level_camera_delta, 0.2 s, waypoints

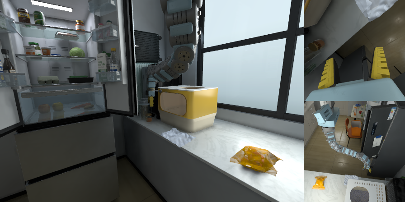R -20 256 1208, -6 99 12, 14 13 -98, 92. Base. Camera 1191, -1 18 98, 100 3 0

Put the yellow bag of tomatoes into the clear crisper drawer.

R518514500506517503501
